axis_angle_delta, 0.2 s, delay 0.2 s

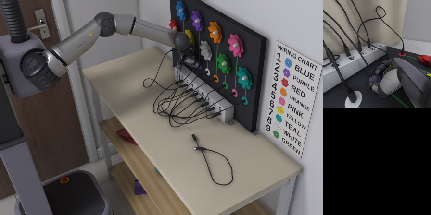R 689 -203 124, 63 -29 -72, 0 93 -38, 1, tips 16 30 90, 16 48 92, 5 38 52, -8 36 47. Base. Camera -100 -1376 1013, 36 70 -62, 87 -50 -6

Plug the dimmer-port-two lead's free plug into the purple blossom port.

position: 0.1 0.0 0.1; rotation: -0.42 -0.81 0.40 0.3; gripper: 0.9; thumb: 0.0 -0.6 0.0; index: -0.1 0.6 0.0; middle: 0.0 -0.1 0.5; ring: 0.0 -0.1 0.4
